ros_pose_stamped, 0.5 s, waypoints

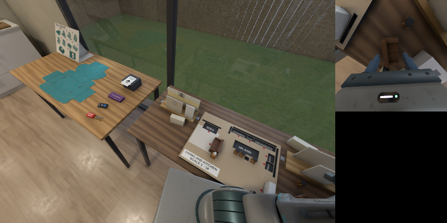R 227 -428 73, 0 0 -100, 54 -84 0, 66. Base. Camera -4 173 777, 60 19 -78, 30 -95 0
pose: {position: {x: 0.2273, y: -0.4284, z: 0.0733}, orientation: {x: -0.960, y: -0.281, z: -0.002, w: 0.001}}
gripper: {position: 0.0661}
base: {forward: 0.0000, left: 0.0000, turn_left: 0.000}

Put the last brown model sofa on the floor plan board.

pose: {position: {x: 0.2268, y: -0.4291, z: 0.0271}, orientation: {x: -0.960, y: -0.281, z: -0.001, w: 0.001}}
